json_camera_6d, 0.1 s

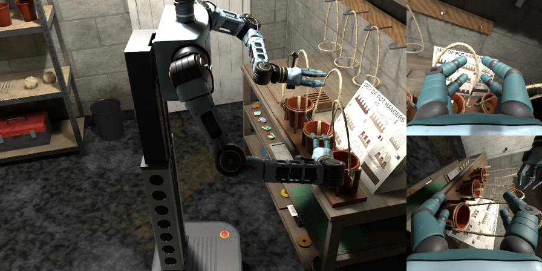R 385 58 1441, 3 -24 97, 13 -96 -24, 100, tips 19 -58 131, 19 58 131, -19 58 131, -19 -58 131. L 443 -217 1589, 99 7 8, 6 32 -94, 24, tips 18 20 131, 19 -20 131, -19 -20 131, -19 20 131. Base. Camera 1931, -7 -81 -59
{"right": {"position": [0.385, 0.058, 1.441], "rotation": [-0.991, -0.133, -0.002, 0.129, -0.963, -0.238], "gripper": 0.100, "thumb": [0.019, -0.058, 0.131], "index": [0.019, 0.058, 0.131], "middle": [-0.019, 0.058, 0.131], "ring": [-0.019, -0.058, 0.131]}, "left": {"position": [0.443, -0.217, 1.589], "rotation": [0.094, -0.944, -0.317, 0.056, 0.323, -0.945], "gripper": 0.024, "thumb": [0.018, 0.020, 0.131], "index": [0.019, -0.020, 0.131], "middle": [-0.019, -0.020, 0.131], "ring": [-0.019, 0.020, 0.131]}, "base": [0.000, 0.000, 0.000]}

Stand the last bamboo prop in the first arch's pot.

{"right": {"position": [0.385, 0.058, 1.441], "rotation": [-0.991, -0.133, -0.003, 0.130, -0.962, -0.239], "gripper": 0.100, "thumb": [0.019, -0.058, 0.131], "index": [0.019, 0.058, 0.131], "middle": [-0.019, 0.058, 0.131], "ring": [-0.019, -0.058, 0.131]}, "left": {"position": [0.435, -0.216, 1.589], "rotation": [0.094, -0.944, -0.317, 0.057, 0.323, -0.945], "gripper": 0.024, "thumb": [0.018, 0.020, 0.131], "index": [0.019, -0.020, 0.131], "middle": [-0.019, -0.020, 0.131], "ring": [-0.019, 0.020, 0.131]}, "base": [0.000, 0.000, 0.000]}
